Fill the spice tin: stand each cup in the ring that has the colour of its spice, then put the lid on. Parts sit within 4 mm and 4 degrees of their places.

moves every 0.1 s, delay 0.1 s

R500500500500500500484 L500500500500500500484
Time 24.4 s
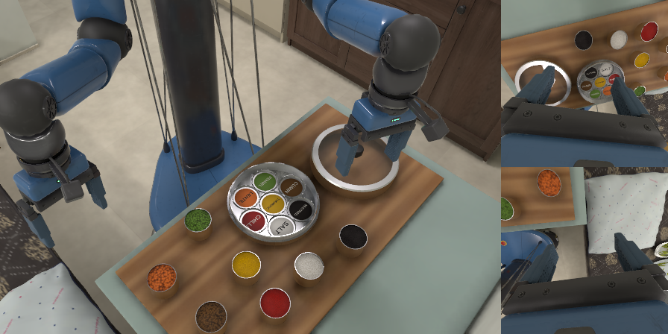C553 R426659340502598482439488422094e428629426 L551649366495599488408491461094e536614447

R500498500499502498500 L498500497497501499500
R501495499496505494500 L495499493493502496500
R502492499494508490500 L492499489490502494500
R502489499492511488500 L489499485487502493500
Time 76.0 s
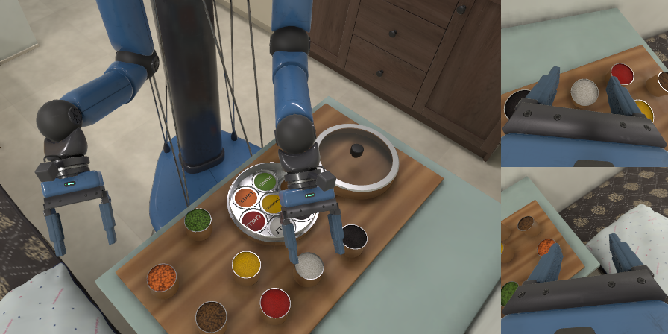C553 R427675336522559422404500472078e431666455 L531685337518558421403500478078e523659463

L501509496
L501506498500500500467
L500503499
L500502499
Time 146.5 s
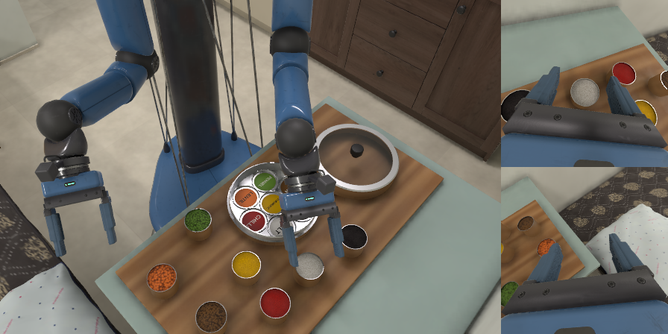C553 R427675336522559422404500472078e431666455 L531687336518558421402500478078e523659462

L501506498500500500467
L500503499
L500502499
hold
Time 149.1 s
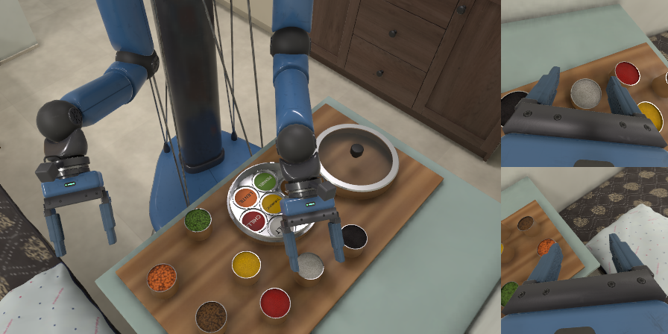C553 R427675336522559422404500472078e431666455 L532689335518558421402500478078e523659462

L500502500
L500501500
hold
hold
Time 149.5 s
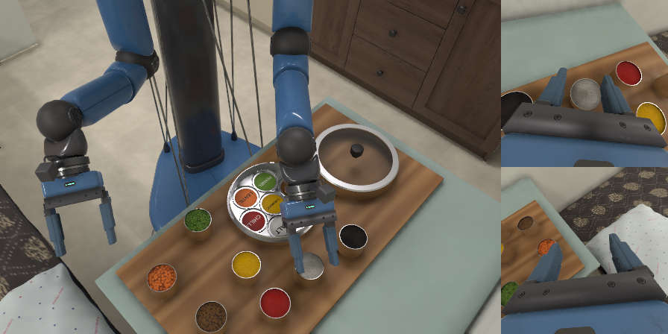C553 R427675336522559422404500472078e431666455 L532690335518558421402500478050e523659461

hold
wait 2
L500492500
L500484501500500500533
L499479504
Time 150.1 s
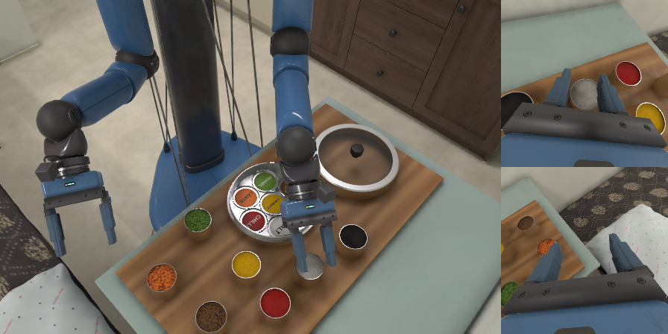C553 R427675336522559422404500472078e431666455 L532689334518558421402500478045e523659461

L498479508
L498489508
L499501506
L500504503
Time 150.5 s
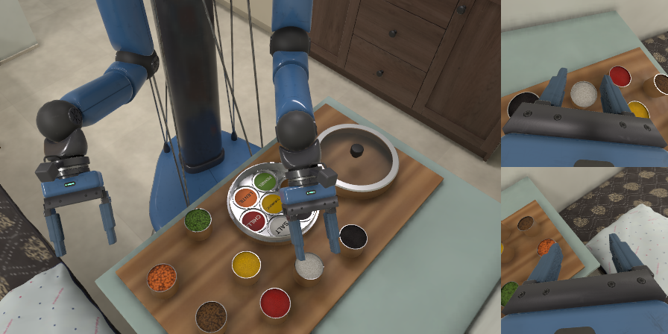C553 R427675336522559422404500472078e431666455 L531682337518558421402500478063e523659463

hold
hold
hold
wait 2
L500506497
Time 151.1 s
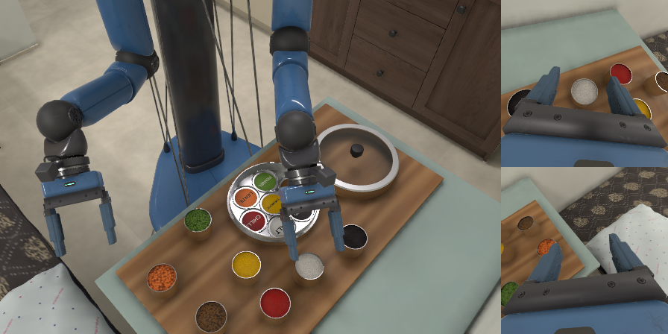C553 R427675336522559422404500472078e431666455 L531683338518558421402500478078e523660464

L501512495
L502514494
L501512494
L500509496
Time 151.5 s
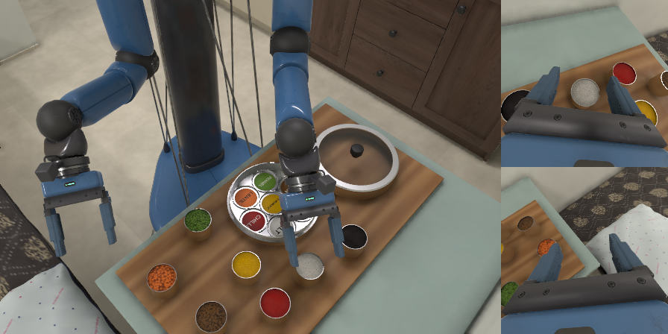C553 R427675336522559422404500472078e431666455 L532687336518558421403500478078e523659462

L500506498500500500467
L500503499
L500502499
hold
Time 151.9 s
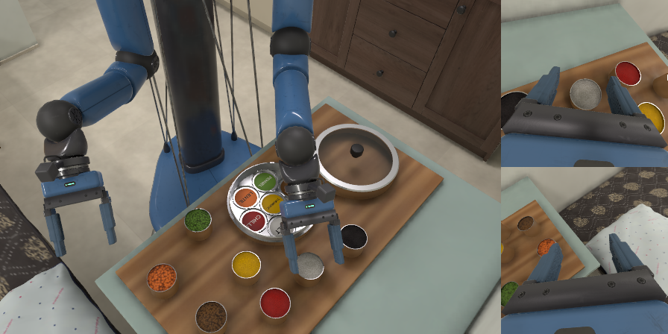C553 R427675336522559422404500472078e431666455 L532690335518558421402500478078e523659461

hold
hold
hold
hold
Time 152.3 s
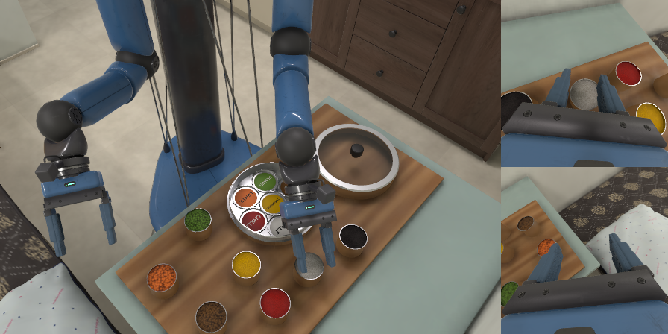C553 R427675336522559422404500472078e431666455 L532690334518558421402500478045e523659461

hold
L500492501
L500484501500500500533
L499479504
L499478507
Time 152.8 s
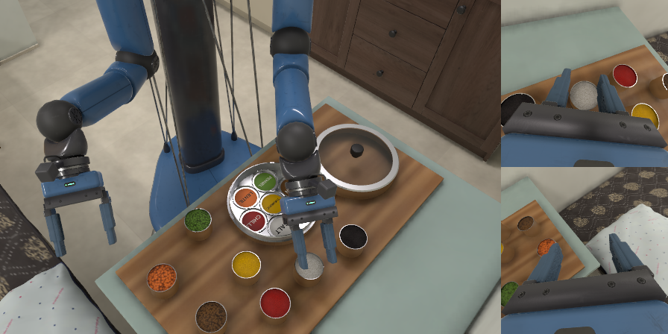C553 R427675336522559422404500472078e431666455 L532686335518558421403500478045e523659461

L499489508
L499501507
L499504504
hold
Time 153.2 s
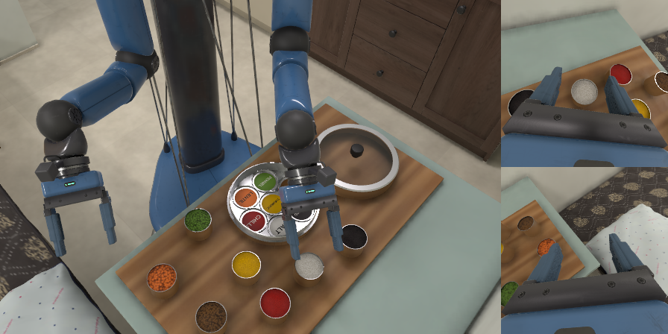C553 R427675336522559422404500472078e431666455 L531682338518558421402500478072e523660463

hold
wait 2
L501506497
L502513494
L502515493
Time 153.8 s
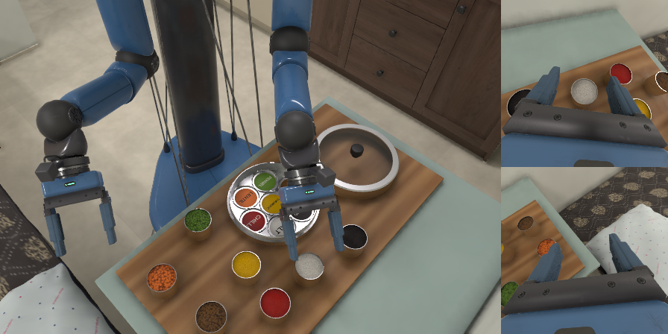C553 R427675336522559422404500472078e431666455 L531683337518558421402500478078e523660463

L501512494
L500509496
L500506498500500500467
L500503499
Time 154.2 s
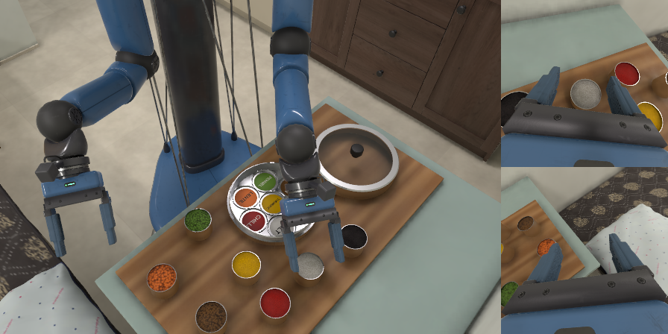C553 R427675336522559422404500472078e431666455 L532689335518558421403500478078e523659461

L501502499
hold
L500500500
hold
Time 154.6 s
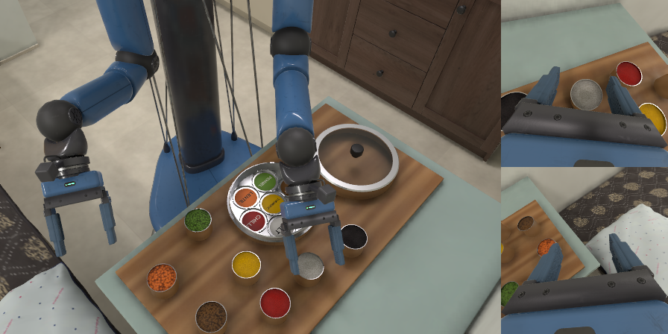C553 R427675336522559422404500472078e431666455 L532690334518558421403500478078e523658461

hold
hold
hold
hold
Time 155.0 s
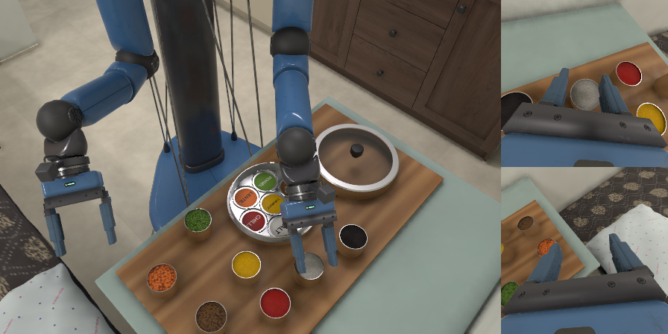C553 R427675336522559422404500472078e431666455 L532690334518558421403500478045e523659461

hold
L500492500
L500484501500500500533
L499478504
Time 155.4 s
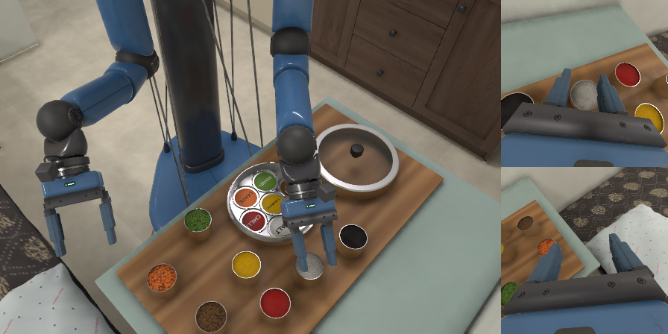C553 R427675336522559422404500472078e431666455 L532688334518558421403500478045e523659461

L498478508
L498489508
L499501507
L499504504
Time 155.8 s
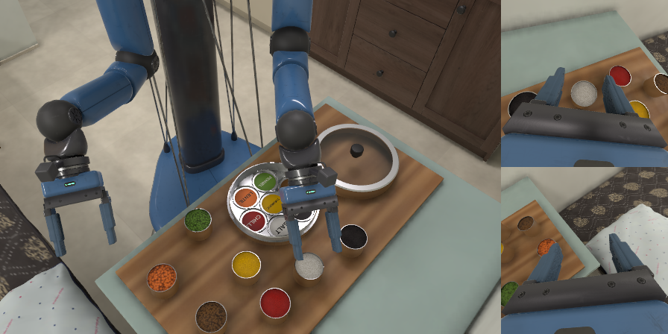C553 R427675336522559422404500472078e431666455 L531681337518558421402500478063e523659463

hold
hold
hold
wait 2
L501506497
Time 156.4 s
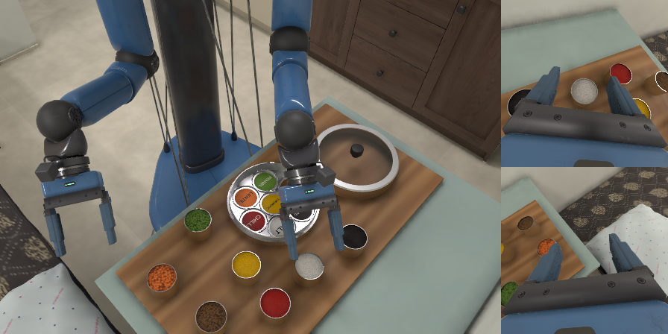C553 R427675336522559422404500472078e431666455 L531682338518558421402500478078e523660464

L502513494
L502514493
L501512494
L501509496
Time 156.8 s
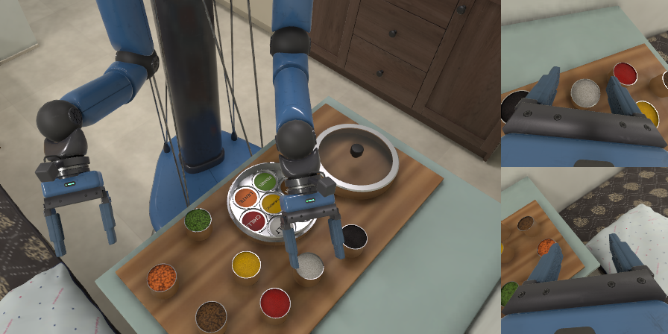C553 R427675336522559422404500472078e431666455 L532687335518558421403501478078e523659462

L501506498500500500467
L500503499
L500502499
hold
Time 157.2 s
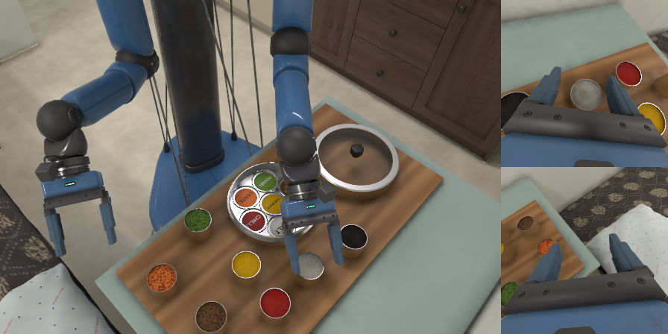C553 R427675336522559422404500472078e431666455 L532690334518558421403501478067e523659461

L500500500
hold
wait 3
L500492500
L500484501500500500533
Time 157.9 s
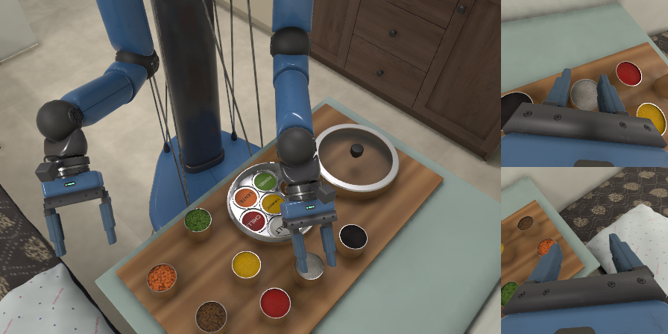C553 R427675336522559422404500472078e431666455 L532690334518558421403501478045e523658461

L499478505
L498478508
L498489508
L499502506
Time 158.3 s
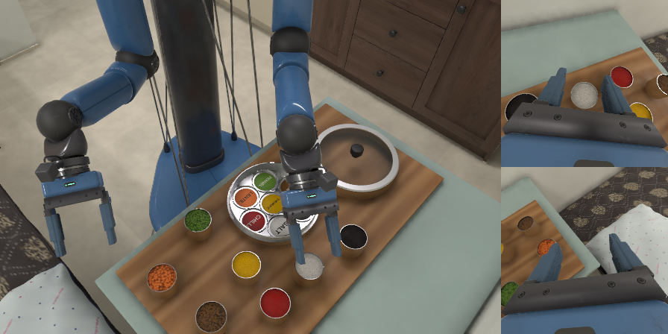C553 R427675336522559422404500472078e431666455 L532682336518558421402500478066e523659462

L499505503
hold
hold
hold
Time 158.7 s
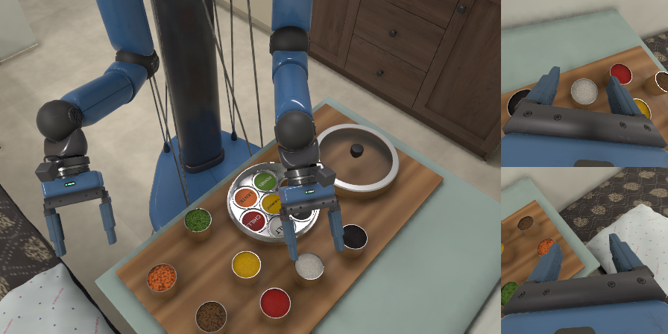C553 R427675336522559422404500472078e431666455 L531683338518558421402500478078e523660464

L501506498
L502512495
L502514494
L501512494
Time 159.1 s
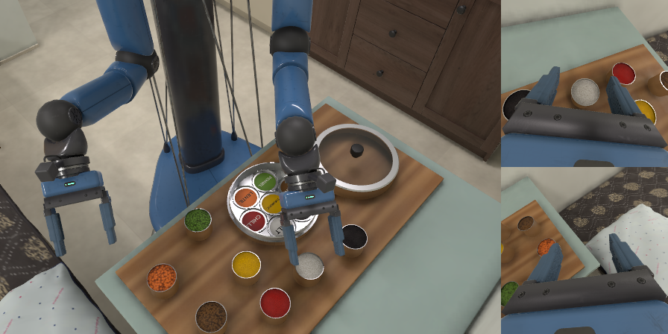C553 R427675336522559422404500472078e431666455 L532686336518558421403501478078e523659463

L501509496
L500506498500500501467
L500503499
L500502499
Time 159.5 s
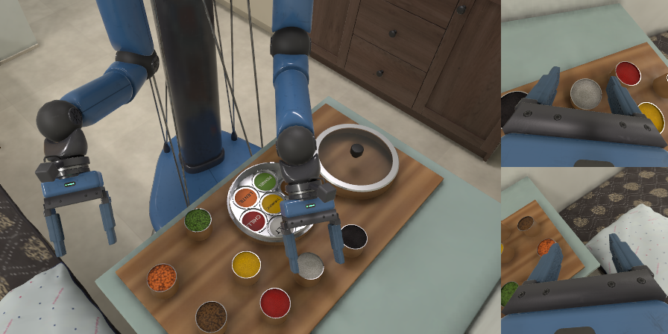C553 R427675336522559422404500472078e431666455 L532690335518558421403500478076e523659461

hold
L500500500
hold
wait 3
L500492500
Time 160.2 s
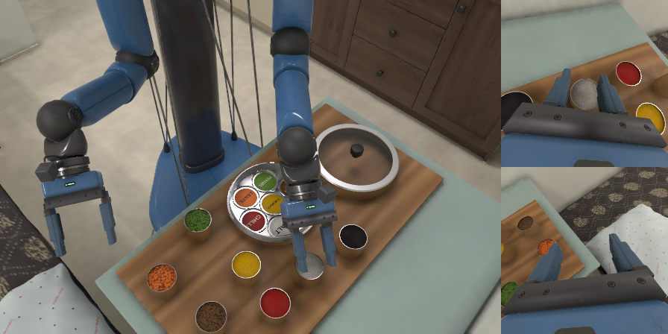C553 R427675336522559422404500472078e431666455 L532690334518558421403500478045e523659461

L500484501500500500533
L499478504
L498478508
L498489508
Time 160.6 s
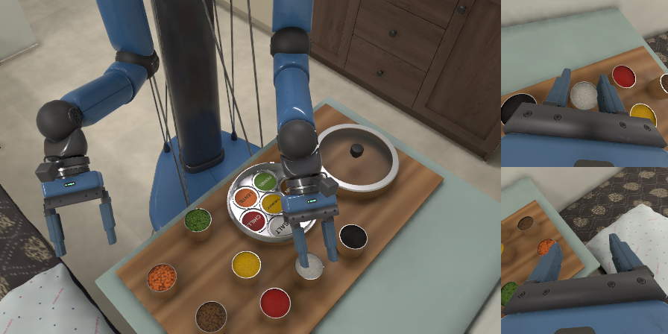C553 R427675336522559422404500472078e431666455 L532684335518558421403500478045e523659461

L499501506
L499504503
hold
hold
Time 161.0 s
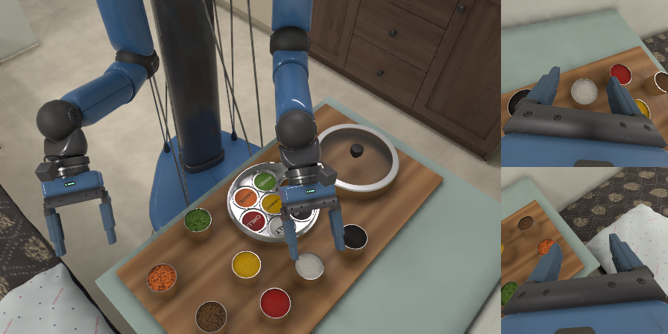C553 R427675336522559422404500472078e431666455 L531682338518558421403500478078e523660464

hold
L501506498
L502513495
L502515494
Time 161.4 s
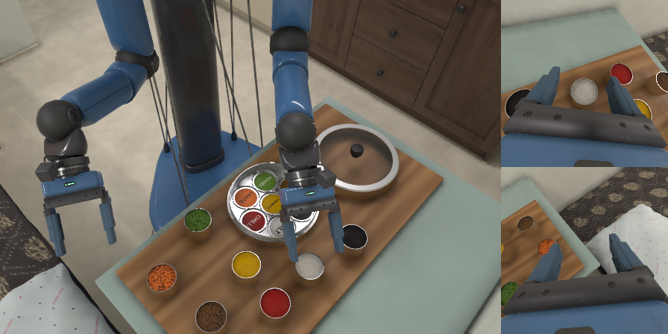C553 R427675336522559422404500472078e431666455 L531684337518558421403500478078e523660463

L501512494
L501509495
L501506497500500500467
L500504499
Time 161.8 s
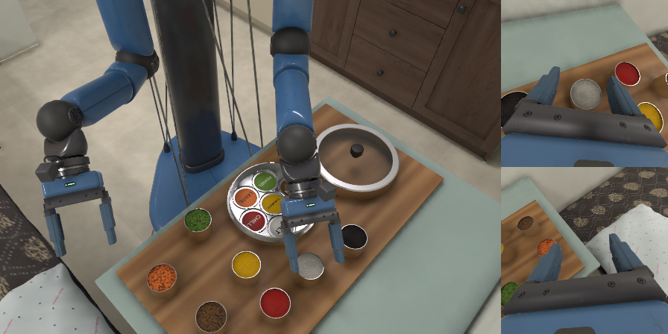C553 R427675336522559422404500472078e431666455 L532689335518558421403500478078e523659461

hold
hold
L500500500
hold
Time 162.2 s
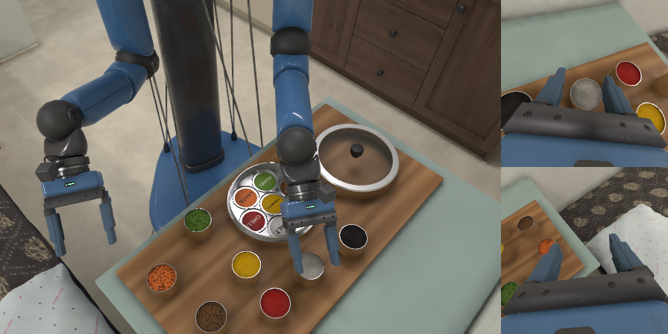C553 R427675336522559422404500472078e431666455 L532690334518558421403500478054e523659461

hold
hold
hold
L500492500
L500484501499500500533
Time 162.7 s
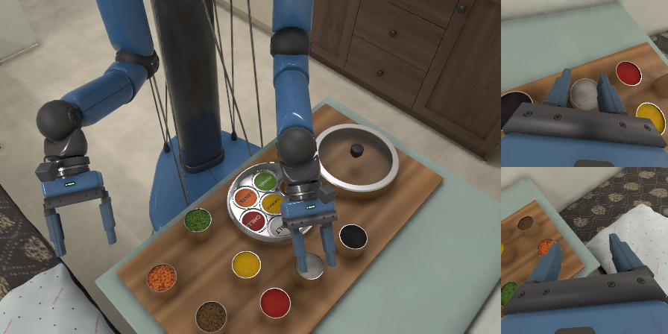C553 R427675336522559422404500472078e431666455 L532690334518558421403500478045e523659461

L499478504
L498478508
L498488508
L499501506
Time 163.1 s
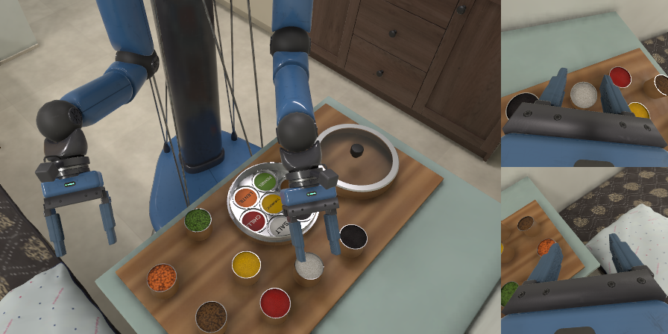C553 R427675336522559422404500472078e431666455 L531681337518557420402500478063e523659462

L499504503
L500502501
hold
hold
L500506498
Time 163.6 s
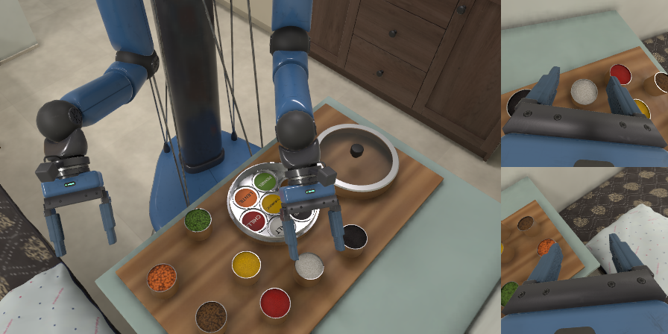C553 R427675336522559422404500472078e431666455 L531682338518557420403500478078e523660464

L501513495
L501514493
L501512494
L501509496
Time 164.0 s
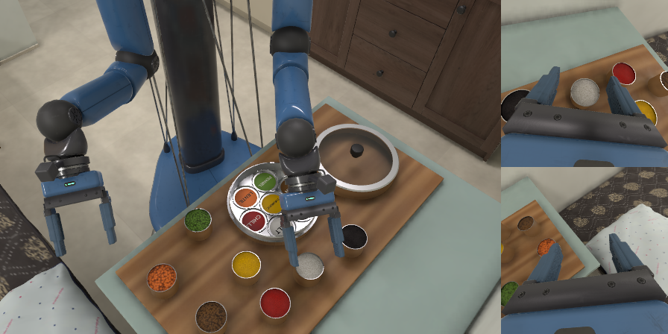C553 R427675336522559422404500472078e431666455 L531687336518557420403500478078e523659463

L500506498500500500467
L500503499
L500502499
hold
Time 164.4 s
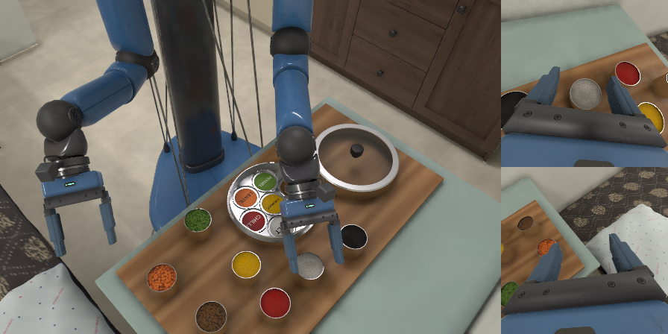C553 R427675336522559422404500472078e431666455 L532690335518557420403500478078e523659461

hold
hold
hold
hold
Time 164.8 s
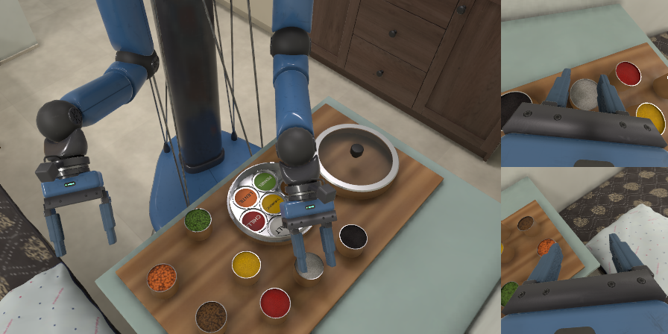C553 R427675336522559422404500472078e431666455 L532690334518557420403500478045e523659461

hold
L500492500
L500484501500500500533
L499478504
L498478508
